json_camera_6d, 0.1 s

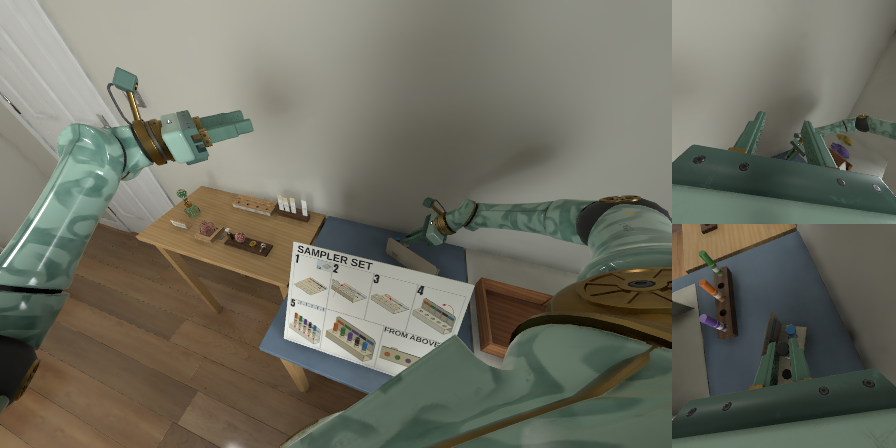R 252 51 779, -56 37 74, 43 -64 64, 15. L -175 -188 414, 85 -40 35, 53 56 -63, 50. Base. Head -28 45. Camera 697, 0 -71 -71
{"right": {"position": [0.252, 0.051, 0.779], "rotation": [-0.705, -0.680, -0.202, 0.429, -0.635, 0.642], "gripper": 0.015}, "left": {"position": [-0.175, -0.188, 0.414], "rotation": [-0.055, -0.724, -0.687, 0.531, 0.562, -0.634], "gripper": 0.050}, "base": [0.000, 0.000, 0.000], "head": [-0.488, 0.785]}

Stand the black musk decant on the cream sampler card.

{"right": {"position": [0.252, 0.055, 0.783], "rotation": [-0.705, -0.680, -0.202, 0.429, -0.635, 0.642], "gripper": 0.009}, "left": {"position": [-0.175, -0.188, 0.414], "rotation": [-0.055, -0.724, -0.687, 0.531, 0.562, -0.634], "gripper": 0.050}, "base": [0.000, 0.000, 0.000], "head": [-0.487, 0.785]}
